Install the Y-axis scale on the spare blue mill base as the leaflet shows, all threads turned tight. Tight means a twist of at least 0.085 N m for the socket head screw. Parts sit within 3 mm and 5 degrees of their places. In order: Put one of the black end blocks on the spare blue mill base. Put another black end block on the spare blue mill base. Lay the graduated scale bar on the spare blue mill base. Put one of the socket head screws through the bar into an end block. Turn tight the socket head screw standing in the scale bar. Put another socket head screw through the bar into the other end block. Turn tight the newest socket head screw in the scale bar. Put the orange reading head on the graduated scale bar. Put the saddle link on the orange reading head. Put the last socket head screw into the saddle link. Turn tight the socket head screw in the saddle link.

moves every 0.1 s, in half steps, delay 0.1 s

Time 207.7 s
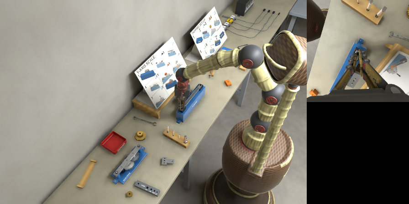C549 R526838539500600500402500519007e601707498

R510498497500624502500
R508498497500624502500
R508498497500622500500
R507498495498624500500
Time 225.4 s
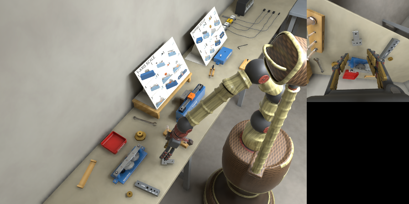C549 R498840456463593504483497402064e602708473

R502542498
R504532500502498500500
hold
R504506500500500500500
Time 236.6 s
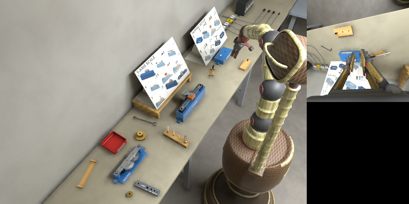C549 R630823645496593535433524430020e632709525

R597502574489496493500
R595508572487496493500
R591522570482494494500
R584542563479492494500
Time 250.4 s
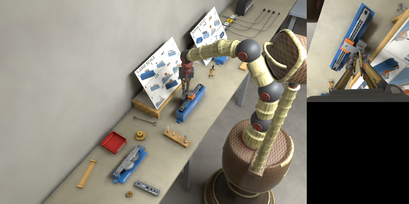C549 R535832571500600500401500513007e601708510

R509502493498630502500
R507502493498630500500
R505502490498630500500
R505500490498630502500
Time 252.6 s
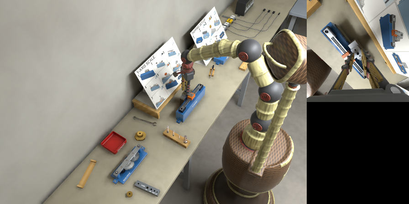C549 R536831570500600500454500589026e602707509

R498498502500374500500
R496498502500374498500
R494498501502374498500
R494496499502374500500
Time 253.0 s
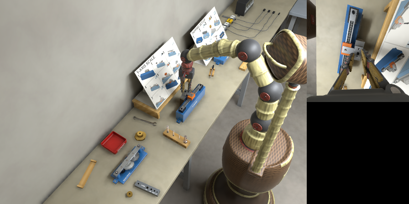C549 R535831571500600500401500510026e601708510

R496496498500374500500
R498496496500376498500
R496498496502376498500
R497498494502374500500
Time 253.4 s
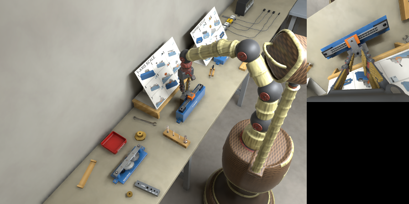C549 R533831570500600500428500431026e601708510

R499498492500374500500
R501496492500374498500
R503498492502374498500
R505498494502374498500
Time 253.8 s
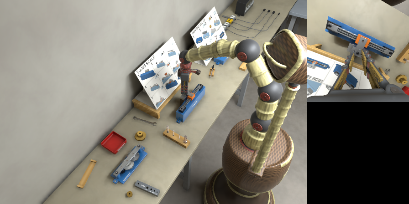C549 R533831569500600500496500400026e601708509

R505498492500374498500
R507496495500374498500
R507498495500374500474
R508500497500374500500
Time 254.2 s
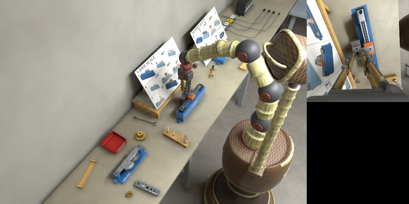C549 R533831568500600500574500433026e601707509

R508500497500382500500
R506498499502422500500
hold
R502498498500494500500
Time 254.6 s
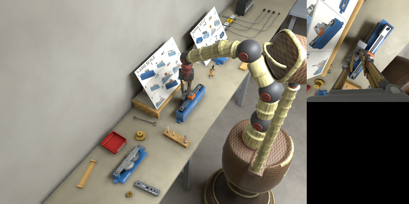C549 R534832568500600500600500502020e602707508

hold
hold
hold
hold
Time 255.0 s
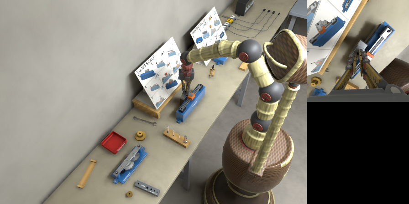C549 R534832568500600500600500505008e602707508

R500498500500550500500
R496498500500598500500
R496498502500624502500
R496498504500624502500
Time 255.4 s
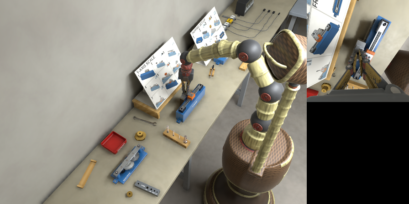C549 R534832568500600500596500473007e601707508

R498498504500626504500
R497498506498626502500
R499498506498626504500
R501498506500626502500
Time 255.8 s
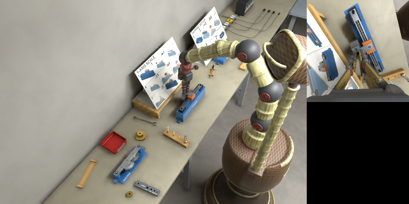C549 R533832569500600500542500409007e601708509

R503498506500626502500
R503498506500626502500
R506498505500626502500
R508498505500626502500
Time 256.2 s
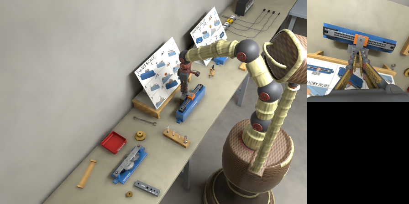C549 R533832570500600500448500415007e600708510

R508498503500626502500
R508500501500626502500
R508500499500626502500
R508500499500626502500
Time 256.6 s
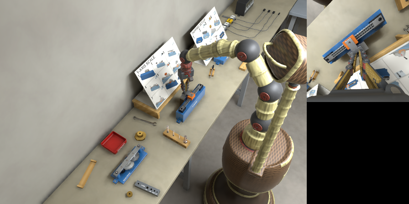C549 R534832571500600500401500485007e601708510

R508500497498626502500
R509500495498626502500
R507500495500626502500
R505500492500626502500
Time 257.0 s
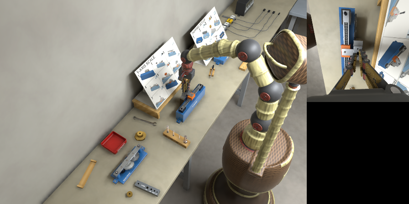C549 R536832571500600500425500566007e602707509

R505500492500626502500
R503500492498626502500
R501500492498626502500
R501498492498618502518
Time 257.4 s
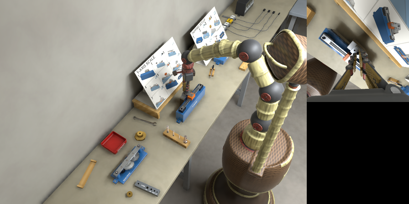C549 R536832569500600500503500600007e602707509

R501498494500576502500
R500496498500532500500
hold
hold
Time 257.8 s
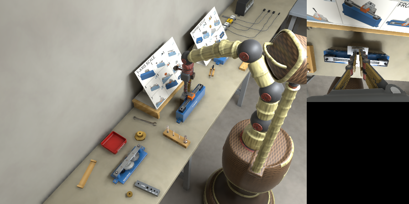C549 R536832569500600500547499588013e602707508

hold
hold
hold
R502496498
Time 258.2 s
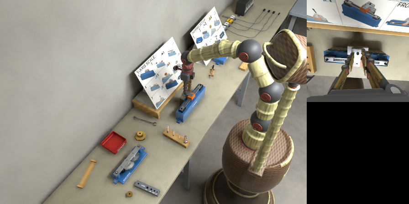C549 R536832569500600500546500589025e602707508

hold
hold
R504496502500452500500
R504496504500404500500
R503496506500376500500
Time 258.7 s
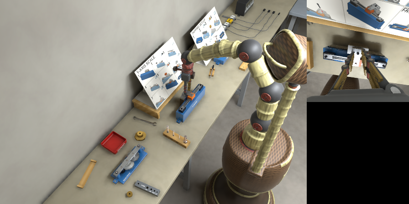C549 R536832569500600500517500599025e602707508

R501496506500374498500
R499496506502374498500
R498496504502374500500
R498496504500374500500
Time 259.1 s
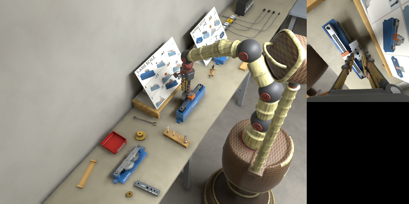C549 R536832570500600500436500577026e602707509

R498496504500374498500
R496498504502374498500
R494496501502374500500
R496496498500374500500
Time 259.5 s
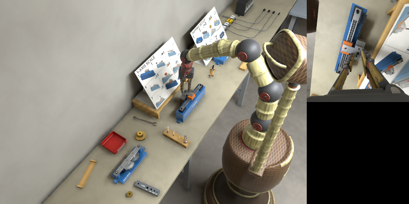C549 R535832571500600500401500511025e601708510

R496496496500374498500
R496498496502374498500
R496498496502374498500
R499498494500374498500
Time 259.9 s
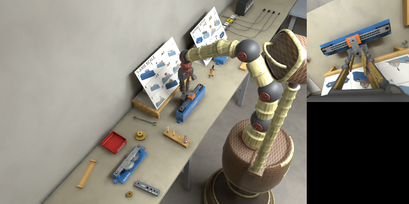C549 R533831570500600501436500423025e601708509

R499496494500374498500
R501496494500374500500
R503498492500374500500
R505498492500376500500
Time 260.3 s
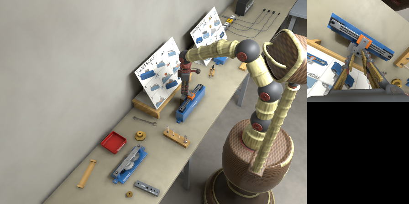C549 R533831569500600500518500402025e601708509

R505496492502376498500
R505496494502374498500
R507498495502374498474
R508500497500374500500
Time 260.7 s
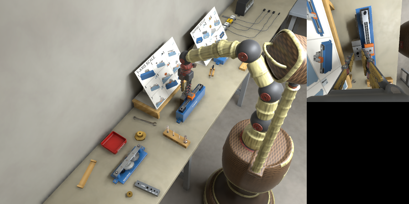C549 R533831568500600500581500441025e601707508

R508502497500382500500
R506500499500422500500
hold
R502496500500494500500
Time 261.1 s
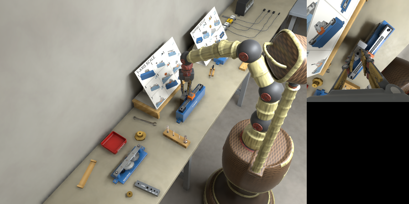C549 R534832568500600500600500504021e602707508

hold
hold
hold
hold
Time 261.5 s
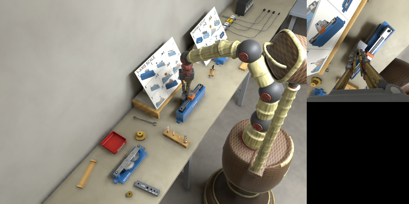C549 R534832568500600500600500504008e602707508

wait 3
R502496500
hold
hold
R500496500500548500500
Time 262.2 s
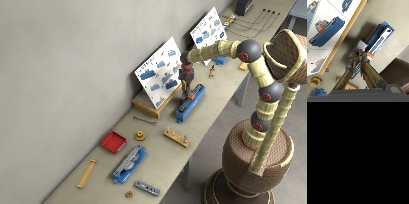C549 R534832568500600500600500504007e602707508

R496496502500598500500
R496496504500624502500
R496496504500624502500
R497496506500626502500
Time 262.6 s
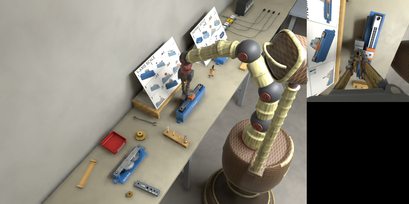C549 R534832568501600500588500453007e601707509

R499496506500626502500
R499496506500626502500
R501496506500626502500
R503496506500626502500
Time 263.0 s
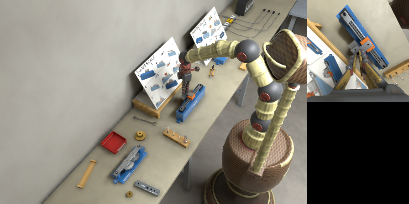C549 R533832569501600500521500402007e600708509

R505496507500626502500
R505496507500626502500
R508496505500626502500
R508496503500626502500
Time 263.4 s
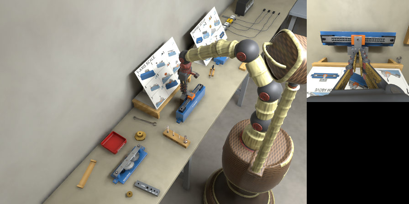C549 R533832570500600500439500421007e600708510

R508496503500626502500
R508498501500626502500
R508498499500626502500
R508498497500626502500
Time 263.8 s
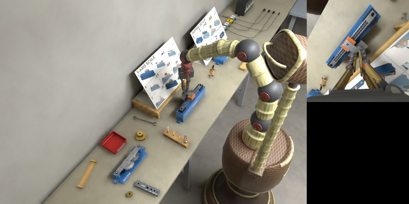C549 R535832571500600500400500507007e601708510

R508498497500626502500
R507498495500626502500
R507498495498626502500
R505498494498626502500
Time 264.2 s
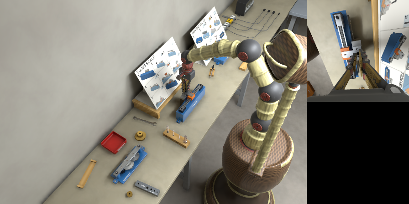C549 R536832570500600501441500581007e602708509

R503498492500626502500
R501498492500626502500
R501498494500618502518
R500496496498578502500
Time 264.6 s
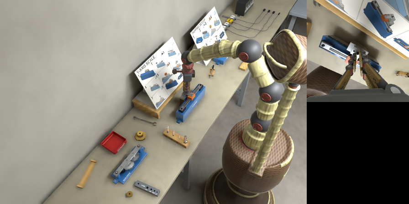C549 R536832569500600501514499599007e602707508

R500494498
hold
R502494500500500500500
hold
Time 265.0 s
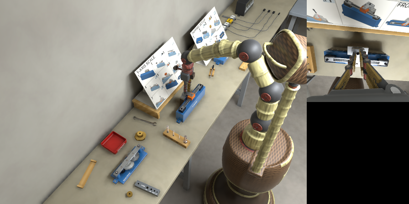C549 R536832569500600500546500589017e602707508

hold
hold
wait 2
R504496500502452500500
R504496502502402500500
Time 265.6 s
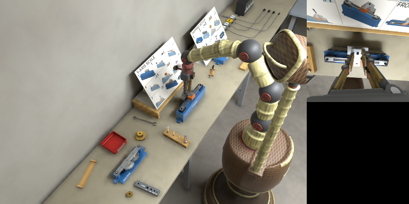C549 R536832569500600500546500589026e602707508

R504496504500376498500
R501498506500374498500
R499498508500374498500
R497498506500374500500
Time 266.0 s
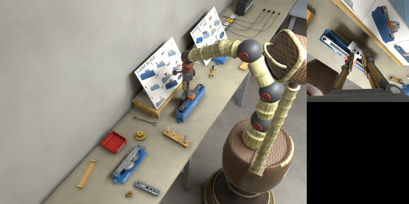C549 R536832570500600500463500593025e602707509

R498496504500374500500
R496496502502374500500
R496496502502374498500
R496496500502374498500
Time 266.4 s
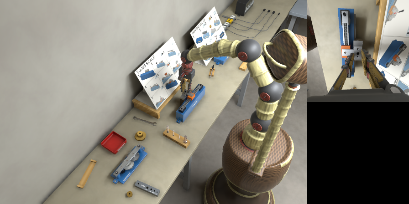C549 R535832571500600500409500542026e602708509

R496496500500374498500
R494496497500374500500
R496498498500374500500
R496498496502374498500
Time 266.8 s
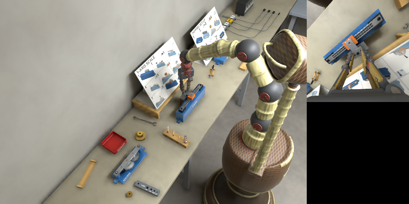C549 R534832571500600500410500457026e601708510

R499498494502374498500
R499496492500374498500
R501498492500376498500
R503498492500376500500
